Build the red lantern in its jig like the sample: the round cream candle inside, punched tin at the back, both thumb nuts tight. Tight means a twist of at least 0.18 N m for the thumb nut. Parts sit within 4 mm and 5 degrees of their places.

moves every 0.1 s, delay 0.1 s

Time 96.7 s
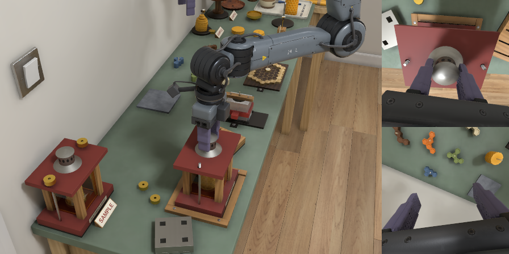C537 R494650626500600500529500404094e582606633 L508672465500600500544500590043e589616504

hold
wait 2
L500499500
hold
hold
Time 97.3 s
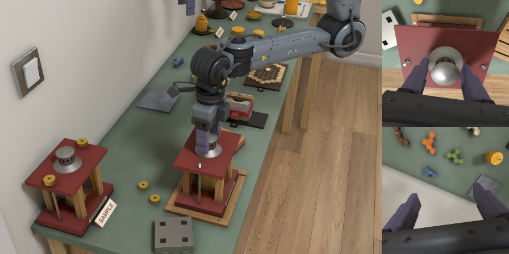C537 R494650626500600500529500404094e582606633 L508672465500600500544500590058e589616504

L500495500
L500486500
L499477499
L497471499500498500500
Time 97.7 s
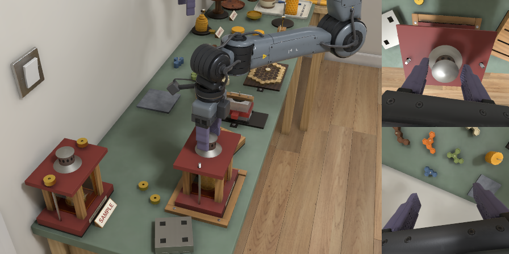C537 R494650626500600500529500404094e582606633 L508669465500600500544500590058e590616502

L489472498500494500482
L479479494500489500500
L470494492500484500500
L464512491500481500500
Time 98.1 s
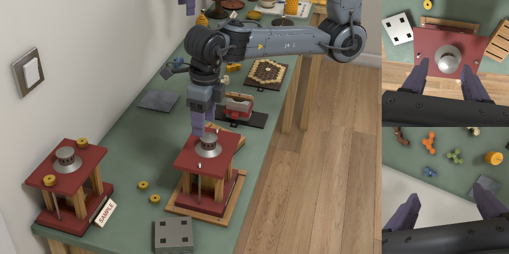C537 R494650626500600500529500404094e582606633 L502657463500600499533500594058e582617494

L461527490500480500500
L458535489500478501500
L459537489500478501500
L462535490500480501500
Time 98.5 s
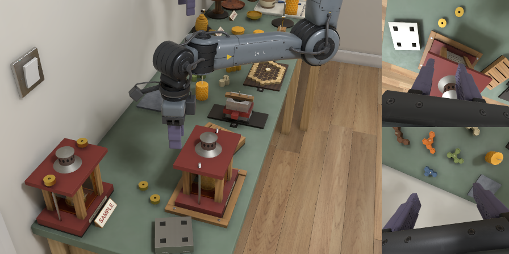C537 R494650626500600500529500404094e582606633 L484670459500600500501500600040e562615494

L471537492499485500500
L484543495499492500500
L495550498499497501500
L499555500e482493503
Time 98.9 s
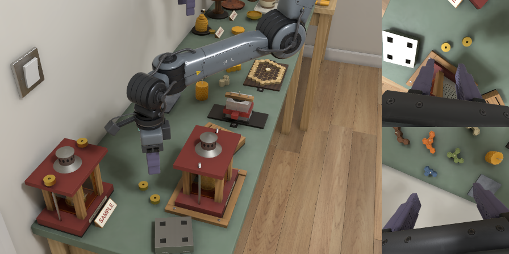C537 R494650626500600500529500404094e582606633 L473687456501600500482500598040e547611497

L500550501e484493496
L501535500
L501520501
L500508501
